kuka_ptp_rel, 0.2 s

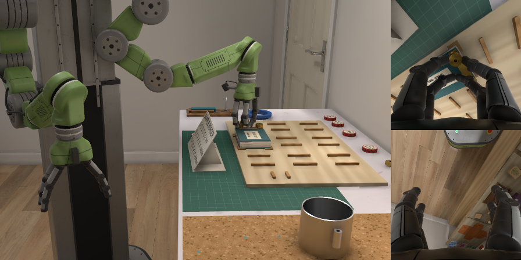R joints -10 -28 59 85 114 155 34, 405 -140 30, 0 0 -100, 0 100 0, 126, tips 18 -74 147, 18 74 147, -18 74 147, -18 -74 147. L joints 70 -46 88 69 123 144 -7, 190 495 60, 0 0 -100, -50 87 0, 18, tips 19 16 147, 18 -18 147, -18 -6 142, -18 7 142. Torso joints 670. Base. Camera 1339 -315 490, -84 45 -31, 47 88 0

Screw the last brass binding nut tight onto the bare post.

R: PTP_REL {A1 -0.01, A2 0.02, A3 -0.12, A4 0.09, A5 0.06, A6 -0.08, A7 0.08}
L: PTP_REL {A1 -0.77, A2 -1.86, A3 0.10, A4 1.63, A5 0.20, A6 -0.29, A7 -24.18}
L: GRIP(2.9)
L: SET_thumb({thumb_x 0.0, thumb_y 1.3, thumb_z 0.3})
